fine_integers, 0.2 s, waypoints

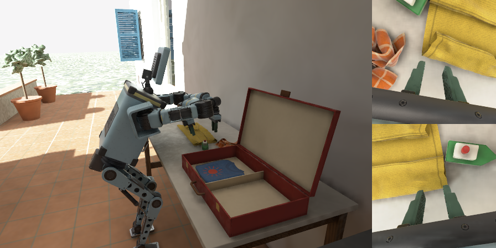R 415 -68 890, 27 0 -96, 0 -100 0, 32. L 586 -70 890, 0 0 -100, 1 100 0, 32. Base. Camera -116 -1568 1480, 29 90 -31, 95 -32 -3
41470,-6809,88976,-31110,-49,-4206,3243,58603,-6978,89023,161,31374,14,3216,0,0,0

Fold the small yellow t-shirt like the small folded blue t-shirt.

41607,-7000,86426,-31100,-54,-4226,3243,58696,-7145,86411,166,31312,-45,3216,0,0,0
